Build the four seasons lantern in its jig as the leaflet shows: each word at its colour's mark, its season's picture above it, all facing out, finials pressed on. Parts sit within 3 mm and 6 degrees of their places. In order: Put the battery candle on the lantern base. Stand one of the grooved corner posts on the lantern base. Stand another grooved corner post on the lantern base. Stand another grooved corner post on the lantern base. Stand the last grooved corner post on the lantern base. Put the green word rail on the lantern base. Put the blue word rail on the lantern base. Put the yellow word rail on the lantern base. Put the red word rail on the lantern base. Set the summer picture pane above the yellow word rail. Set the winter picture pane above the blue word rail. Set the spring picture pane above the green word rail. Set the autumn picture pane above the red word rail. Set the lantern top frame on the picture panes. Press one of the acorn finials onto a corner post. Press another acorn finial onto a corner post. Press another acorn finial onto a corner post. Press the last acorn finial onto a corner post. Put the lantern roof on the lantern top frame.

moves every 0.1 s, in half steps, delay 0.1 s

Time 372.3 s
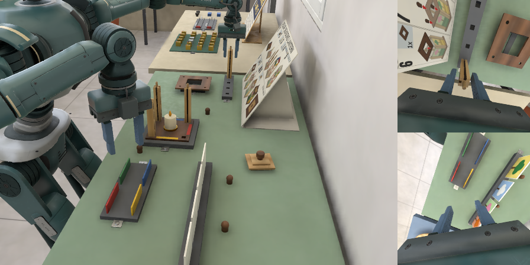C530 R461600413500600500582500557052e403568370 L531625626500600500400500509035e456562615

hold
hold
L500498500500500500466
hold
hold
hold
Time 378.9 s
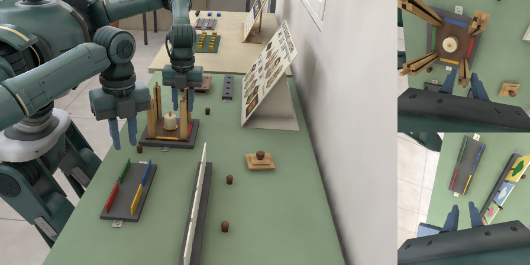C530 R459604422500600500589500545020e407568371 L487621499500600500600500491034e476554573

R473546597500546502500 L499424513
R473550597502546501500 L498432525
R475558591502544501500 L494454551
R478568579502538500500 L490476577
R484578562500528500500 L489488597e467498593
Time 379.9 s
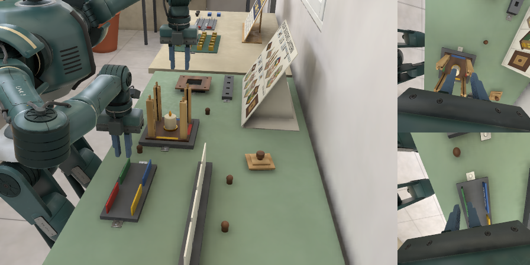C530 R450636456500600500600500491018e434578383 L483601533500600499600500491034e460548606

R500508500 L489490612
L489490612
L488490610
L489492604
L491494589
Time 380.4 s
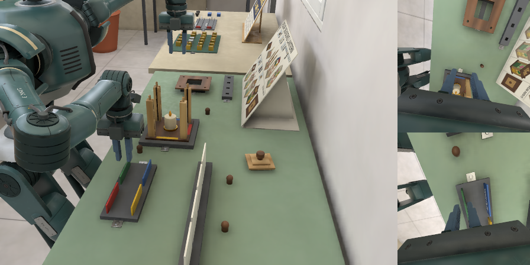C530 R450638457500600500600500490018e434579383 L480599563500600499600499491034e440557627

L493498572
L496508544
L497516521
R500502500 L499514506
hold
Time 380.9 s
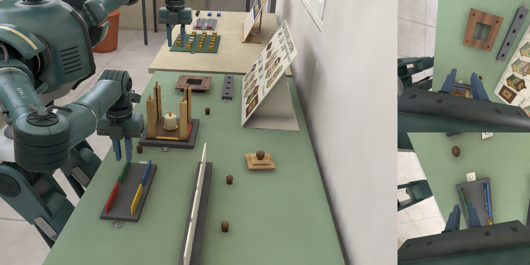C530 R450638457500600500600500490018e434579383 L478600579500600500600500491034e428564633

hold
hold
R502512500
R504524499e500506500
R504530499e500510500
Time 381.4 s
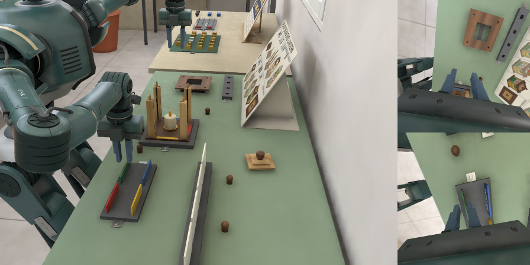C530 R450640457500600500600500490018e434579383 L478600580500600500600500491034e427564634

R502528500e500510502
R500518500
hold
hold
R500500500500500500482
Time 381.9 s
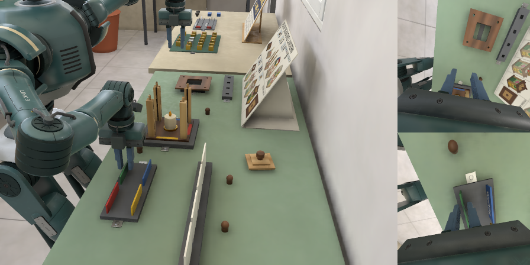C530 R450645456500600500600500490018e434581384 L478600580500600500600500491034e427564634

hold
hold
hold
R500498500
R500488500
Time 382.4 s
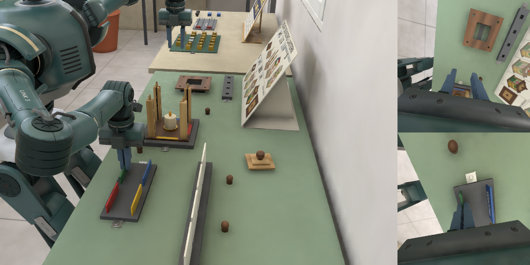C530 R450645456500600500600500490003e434581384 L478600580500600500600500491034e427564634

R500476500
R502454500
R502432501
R504410507
R504400517
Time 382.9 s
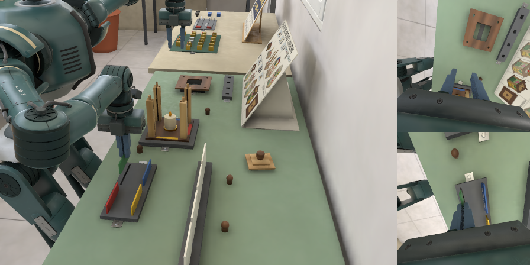C530 R450633457500600500600500490003e434577383 L478600580500600500600500491034e427564634

R509400535e538440530
R513408552 Le496494501
R517422570
R521436585
R522454596
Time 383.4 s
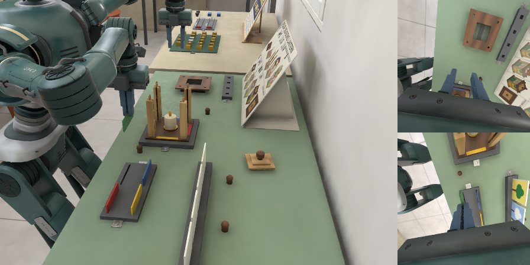C530 R453608470500600500600500491003e446562393 L478600580500600500600500491034e427563633

R523468601
R524476605
R526478605
R526480605
R525482601
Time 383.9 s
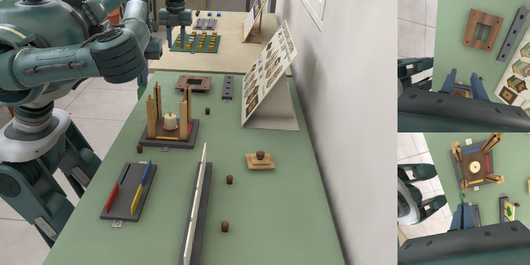C530 R459600498499600500600501491003e461555420 L478600580500600500600500491034e427563633

R522490589501502498500
R518500572
R513518546
R508530523
R504528507
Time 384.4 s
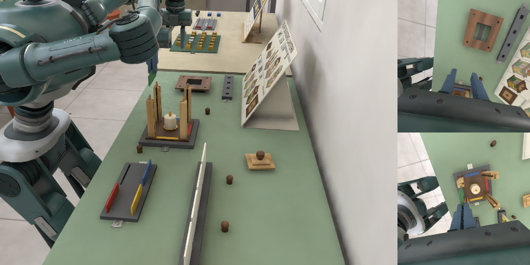C530 R464600517500600500599500490003e465553441 L478600580500600500600500491034e427563633

R500518500
R500508500
R500504500
hold
R500502500
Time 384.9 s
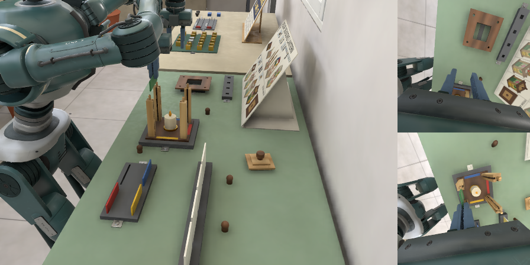C530 R464604517500600500599500490003e466555442 L478600580500600500600500491034e427563633

hold
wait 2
R500510498
R497518497498498500500
R497520497
R498516499
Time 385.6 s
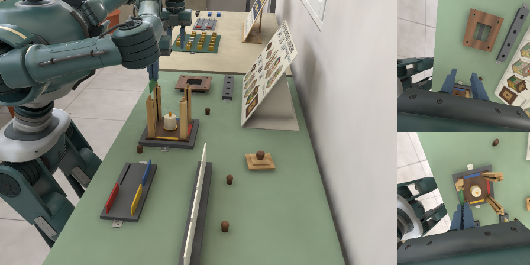C530 R464606517500600500600500490003e466556442 L478600580500600500600500491034e427563633

R500510500
R500506500
R500504500
hold
hold
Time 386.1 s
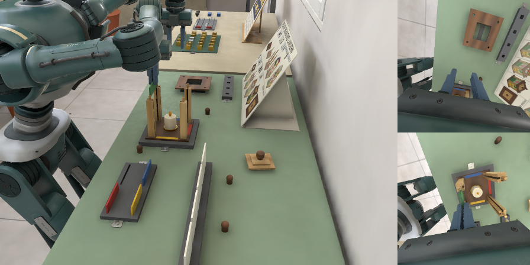C530 R463609517500600499600500491003e466557442 L478600580500600500600500491034e427563633

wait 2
R500504500
R500508500
R500510500
R500510500
hold
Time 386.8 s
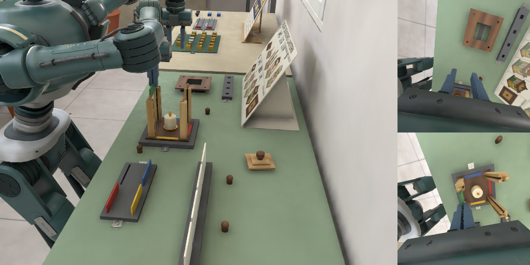C530 R464610517500600499600500491003e466558442 L478600580500600500600500491034e427563633

hold
hold
R500512500
R500528500
R500552500
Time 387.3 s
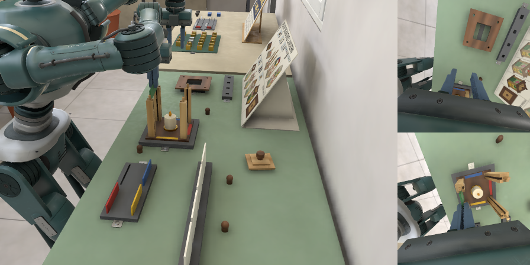C530 R463612517500600499600500490003e467559442 L478600580500600500600500491034e427563633

R500572500
R500584500
R500586500e503536503
R500572500
R502554500
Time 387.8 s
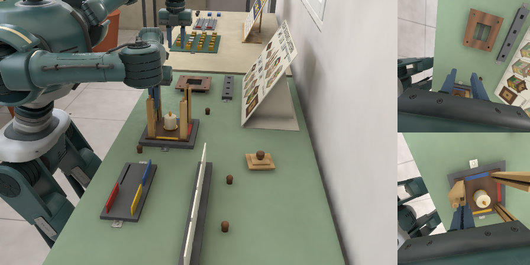C530 R464631517500600499600500490003e468568443 L478600580500600500600500491034e427563633

R502534500
R500520500
R500510500
R500506500
hold
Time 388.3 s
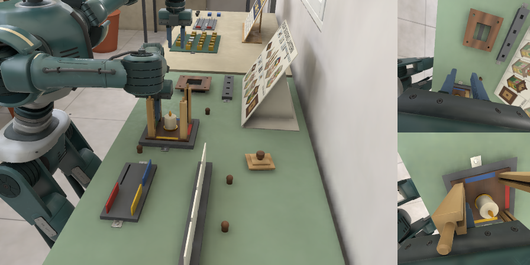C530 R464640517500600499600500490003e468572443 L478600580500600500600500491034e427563633

R500502500
hold
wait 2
R500502500500500500515
hold
hold
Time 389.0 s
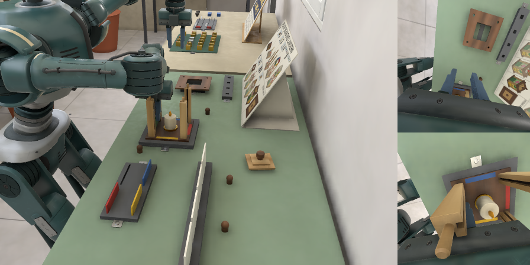C530 R464640517500600500600500490010e468573443 L478600580500600500600500491034e427563633

hold
R500494500
R500482500
R500462500
R500440500
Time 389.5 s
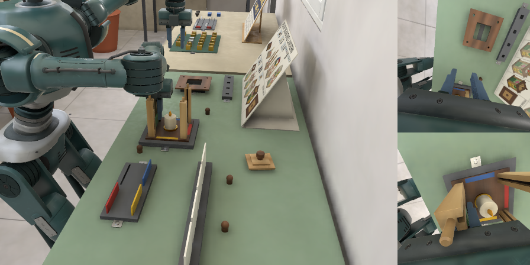C530 R464638517500600500600500490018e468572443 L478600580500600500600500491034e427563633

R501418496
R502402491
R502398475
R501406452
R503424429
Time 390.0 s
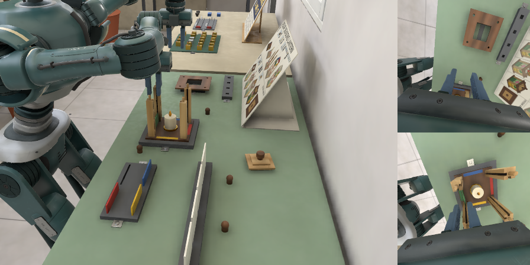C530 R464614513501600500600499491018e467561439 L478600580500600500600500491034e427563633

R502448409
R501470397
R502488390
R501502388
R501510388
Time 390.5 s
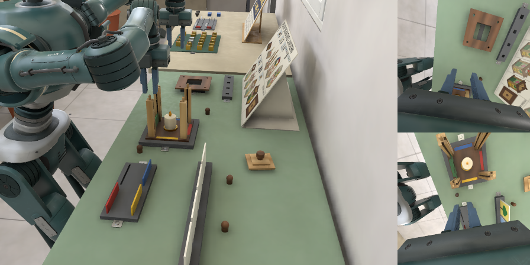C530 R465604487501600500600499491018e459556415 L478600580500600500600500491034e427563633

R502522392
R502538399
R501560413e439532429
R500580432
R499592453
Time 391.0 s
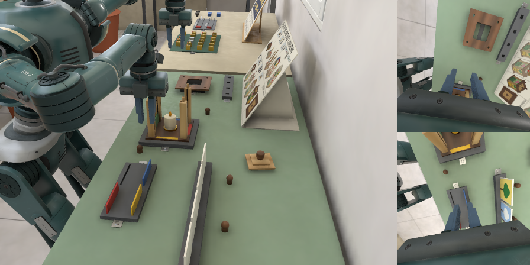C530 R465614460500600500600500490018e443564390 L478600580500600500600500491034e427563633

R500594473
R499582488
R499562496
R500540500
R500524500
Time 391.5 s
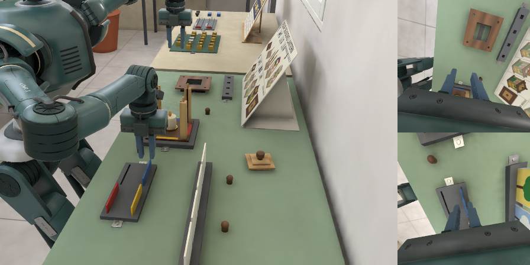C530 R465635455500600500600500490018e438575385 L478600580500600500600500491034e427563634

R500514500
hold
R500502502
R500502502
hold
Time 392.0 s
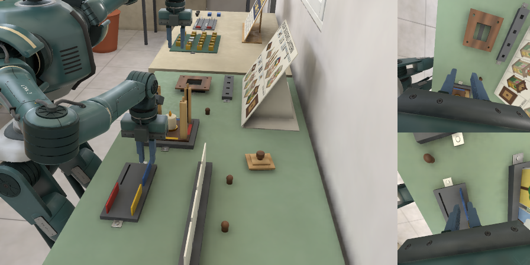C530 R465638455500600500600500490018e438577385 L478600580500600500600500491034e427563633

hold
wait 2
R500512500
R500524498
R500530498
R500528500500500500482
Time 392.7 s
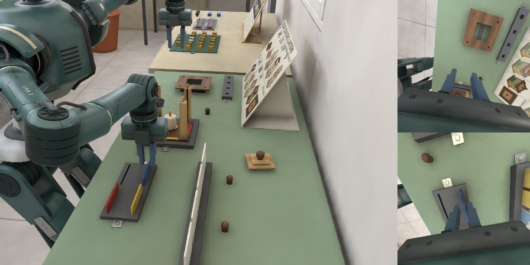C530 R465641455500600500600500490018e438578386 L478600580500600500600500491034e427563633

R500516500
R498506500
hold
R500498500
R500490500
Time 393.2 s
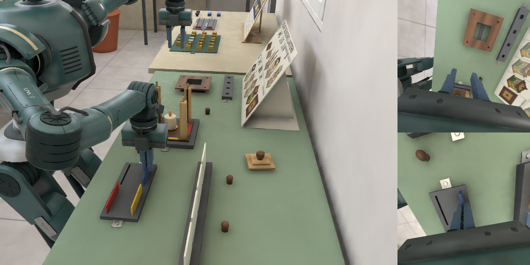C530 R465645455500600500600500490003e438580386 L478600580500600500600500491034e427563633

R500476500
R502454500
R502432501500502500500e501462498
R502412508500506500500
R504402517500512500500
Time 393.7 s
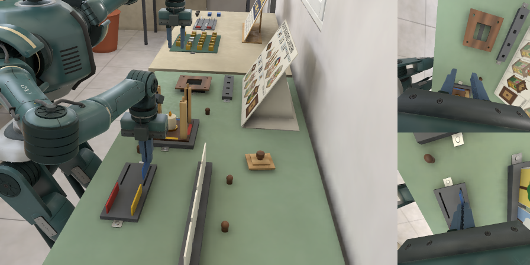C530 R465635455500600500599500490003e438575385 L478600580500600500600500491034e427563633

R508402533500520502500
R512408550500532502500
R515424568500544500500
R519440584500552500500e559454572
R522456596500560500500e560456584
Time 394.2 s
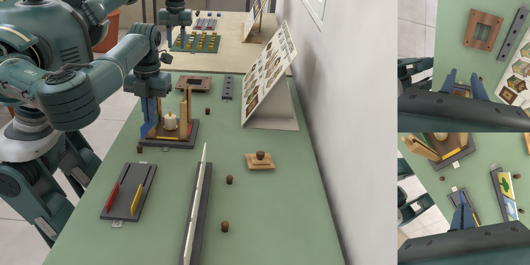C530 R467610466500600500594500466003e447563394 L478600580500600500600500491034e427563633

R523468599500566500500e553458590
R521478602502568500500
R522482604502568500500
R523484603500568498500
R523484603500566498500
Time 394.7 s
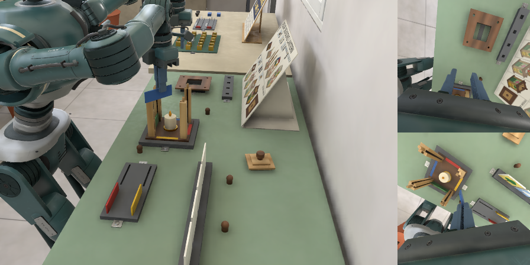C530 R473602493500600500559500419003e460553419 L478600580500600500600500491034e427563633

R523484603501566498500
R523484599502564500500
R519494586500556500500
R515506568500546498500
R510520541501528498500
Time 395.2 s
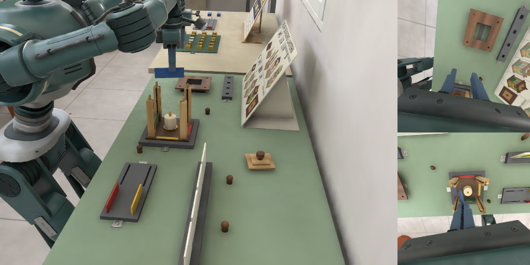C530 R478598519500600499504499400003e464548446 L478600580500600500600500491034e427563633

R504528517502514500500
R501526506
R500516502
R500506500
R500504498
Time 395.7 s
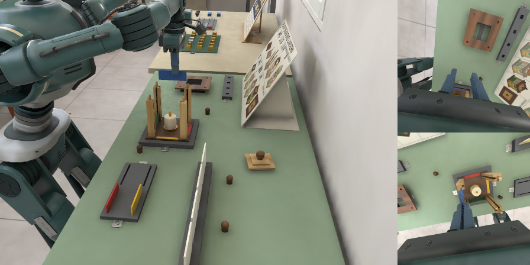C530 R479604525501600499490499401003e464550452 L478600580500600500600500491034e427563633

hold
R500502500
hold
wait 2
R498510500
R496518501500498500500
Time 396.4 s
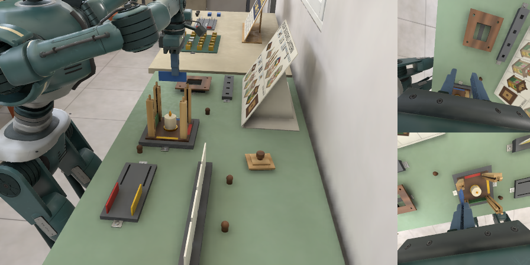C530 R479604525501600499490499400003e465550452 L478600580500600500600500491034e427563633

R498520500
R500514500
R500510500
hold
R500502500
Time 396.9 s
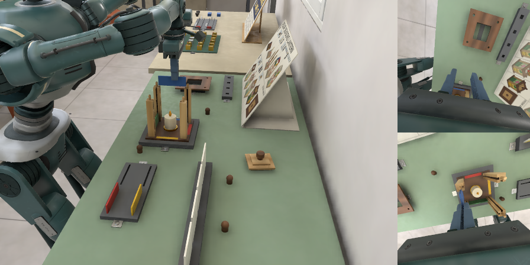C530 R479608525501600499491499400003e465552452 L478600580500600500600500491034e427563633

hold
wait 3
R500504502
R502510501
R500512500
R500510500
